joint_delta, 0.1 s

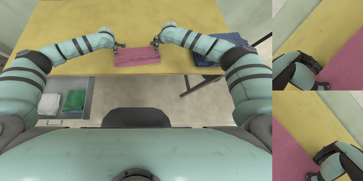R joints 68 42 -67 80 62 -67 73, 620 -136 813, -3 0 -100, 99 12 -3, 29, tips 13 18 105, 18 60 105, 4 59 105. L joints 66 42 -66 89 59 -82 97, 590 139 813, -3 -1 -100, -99 -11 3, 30, tips 13 -17 105, 18 -60 105, 4 -59 105. Torso joints 227. Base. Head 0 63. Camera 126 0 1322, 32 0 -95, 0 -100 0

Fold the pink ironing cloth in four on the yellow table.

R497501499505494500505492t500505500i500496500m500495500 L497501499504496499504492t500495500i500504500m500505500 B500500500 E500499
